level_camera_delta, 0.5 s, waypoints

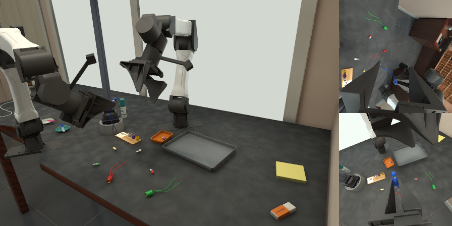R -185 224 637, 65 60 46, 60 -4 -80, 13. L -73 197 626, -38 74 -55, -43 -67 -61, 75. Camera 444, -2 38 92, 100 5 0

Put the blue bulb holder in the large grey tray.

R529504496477487490490 L620530487527424514500
